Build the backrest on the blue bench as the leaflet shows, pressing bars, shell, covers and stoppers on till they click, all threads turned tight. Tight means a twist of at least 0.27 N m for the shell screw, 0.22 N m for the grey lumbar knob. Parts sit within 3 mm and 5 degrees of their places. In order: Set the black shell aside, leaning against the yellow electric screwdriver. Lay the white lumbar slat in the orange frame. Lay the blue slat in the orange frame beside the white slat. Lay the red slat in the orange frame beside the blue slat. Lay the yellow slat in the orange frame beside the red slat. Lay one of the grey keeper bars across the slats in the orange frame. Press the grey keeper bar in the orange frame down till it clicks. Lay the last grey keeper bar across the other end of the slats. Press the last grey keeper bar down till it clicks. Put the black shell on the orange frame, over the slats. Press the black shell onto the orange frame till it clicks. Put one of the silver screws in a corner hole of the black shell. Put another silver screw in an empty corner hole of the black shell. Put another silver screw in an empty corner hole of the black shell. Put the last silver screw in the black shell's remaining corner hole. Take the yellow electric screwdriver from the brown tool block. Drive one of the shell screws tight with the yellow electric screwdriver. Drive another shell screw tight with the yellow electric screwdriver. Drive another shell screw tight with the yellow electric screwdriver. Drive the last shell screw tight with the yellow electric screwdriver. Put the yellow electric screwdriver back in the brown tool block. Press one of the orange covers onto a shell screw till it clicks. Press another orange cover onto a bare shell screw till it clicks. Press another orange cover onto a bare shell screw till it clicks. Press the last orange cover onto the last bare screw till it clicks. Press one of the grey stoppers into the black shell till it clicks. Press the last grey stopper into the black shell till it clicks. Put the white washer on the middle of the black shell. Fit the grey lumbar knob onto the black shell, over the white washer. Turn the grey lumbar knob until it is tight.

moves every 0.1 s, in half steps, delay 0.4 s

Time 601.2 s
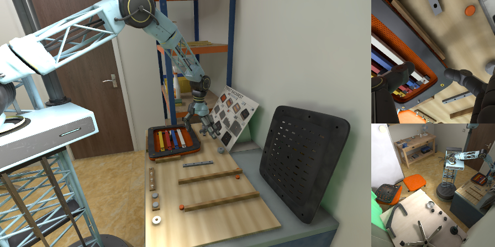C525 R509623486490599495582505444052t500453673i530622659m500529660r470625657e457473430

R498500457494522494500t500506500
R499500459494522494500t500505501
R499500459497522495500t500503500m500499499r500499500
R499500459497522495500t500503499i500500499m500495498r500497502
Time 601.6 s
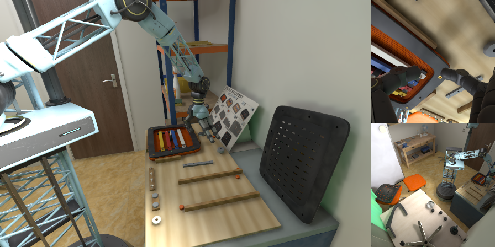C525 R509623477492599493572501431034t500467658i530622659m500524660r470625657e455469429

R499500456497522495500t500502500i500503497m500500501r500500499
R499500459497522495500t500501500i500503497m500498500r500501500
R498500457497522495500t500501501i500503497m500502501r500502499
R498500457495520496500i500503497
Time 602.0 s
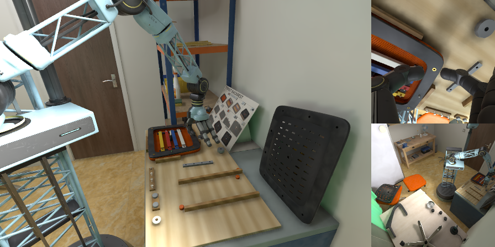C525 R508623469495599491561496420028t500472658i530622659m500523660r470625657e453465429

R498500457497520495500
R498500457497520495500i500503497
R499500456497520495500
R499500456497518495500i500503497
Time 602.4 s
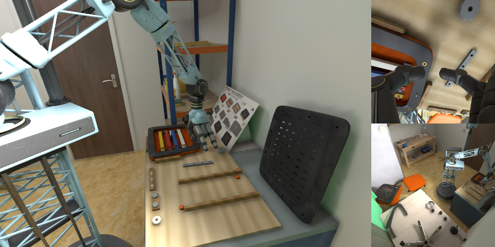C525 R508623462497599490549493413024t500474657i530620661m500521660r470625657e451462428

R499500456497518495500i500503497
R498500454497518495500
R498502457497516495500
R498506457498516497500
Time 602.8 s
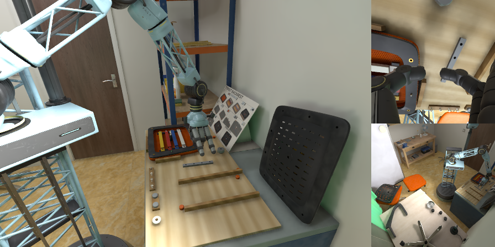C525 R507623453498599489535490407025t500474658i530618663m500522660r470625657e450460428

R499510463500514496500i500506495
R500516465498512497500
R499522475498508497500
R499528487499504498500i500505496
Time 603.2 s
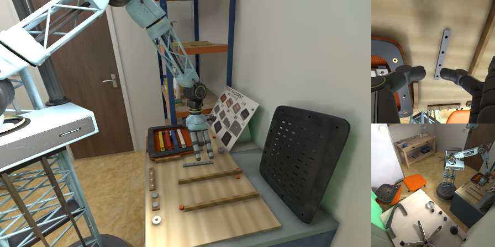C525 R507624443501599487521487403025t500474658i530616665m500522660r470625657e448458428

R499528494500502500500i500505496
R500526496i500505496
R500518500i500504496
Ri500503497
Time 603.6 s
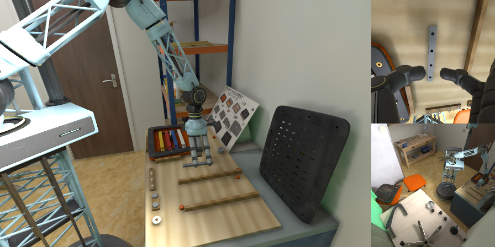C525 R507627436502599486512486402025t500474658i530618663m500522660r470625657e449459428

hold
R499500498
R499500498
R499502498
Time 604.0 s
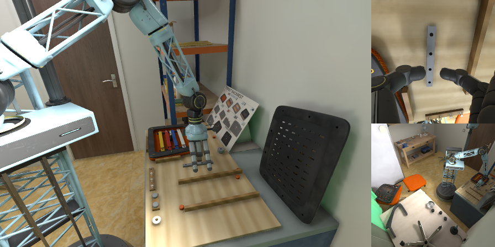C525 R507632435502599486512486402025t500474658i530622659m500522660r470625657e451462429

R499516498
R499532498
R502536499
R502526499
R499518498
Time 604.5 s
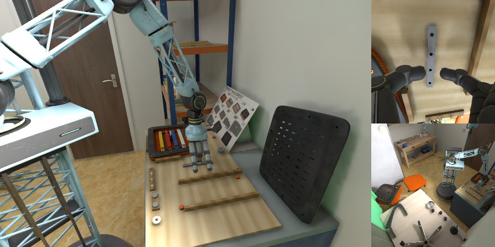C525 R507632435502599486512486402025t500474658i530624657m500522660r470625657e451463429

R499514498
R500508500
hold
hold
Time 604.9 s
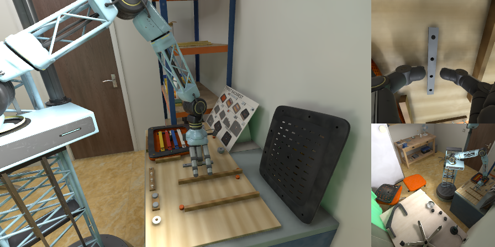C525 R507638435501599486512485402025t500474658i530624657m500522660r470625657e454467430

Rt500504500m500497500
Rt500505500m500495500
Rt500505500
Rt500504500m500495500
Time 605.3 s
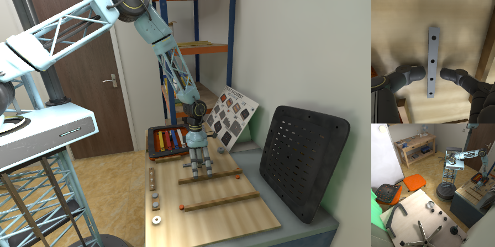C525 R507640435502599486512486402025t500474658i530624657m500522660r470625657e454469431

Rt500503500m500495500
Rt500503500m500495500
Rt500504499m500495500
Rt500504499m500495500
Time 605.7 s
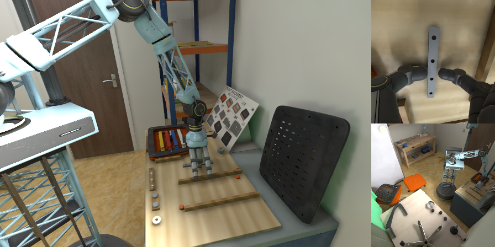C525 R507640435502599486512486402017t500478658i530624657m500519660r470625657e454469431

Rt500500499m500499499
Rt500501498i500497503m500496497r500498502
Rt500502498i500493506m500495497r500493506
Rt500503499r500491508
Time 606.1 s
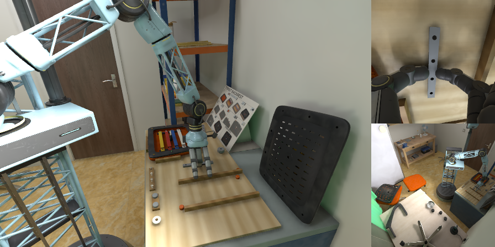C525 R507640435502599486512486402010t500481658i530624657m500514660r470625657e454469431

Ri500492506m500495498r500491507
Ri500492506r500493505
Ri500492506r500495504
Ri500492505r500496503
